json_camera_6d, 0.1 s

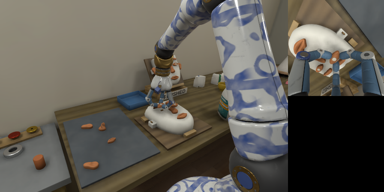R 71 46 732, -3 90 44, -70 -33 63, 21, tips 0 -20 132, 15 9 132, -15 9 132. Base. Camera 431, 1 -91 -42
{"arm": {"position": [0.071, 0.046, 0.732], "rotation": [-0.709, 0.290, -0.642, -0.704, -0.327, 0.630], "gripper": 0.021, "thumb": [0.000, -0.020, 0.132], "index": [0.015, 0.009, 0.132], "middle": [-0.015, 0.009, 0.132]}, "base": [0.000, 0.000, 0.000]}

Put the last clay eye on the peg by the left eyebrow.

{"arm": {"position": [0.078, 0.044, 0.740], "rotation": [-0.821, 0.228, -0.524, -0.571, -0.362, 0.737], "gripper": 0.006, "thumb": [0.000, -0.017, 0.131], "index": [0.013, 0.006, 0.130], "middle": [-0.013, 0.007, 0.130]}, "base": [0.000, 0.000, 0.000]}
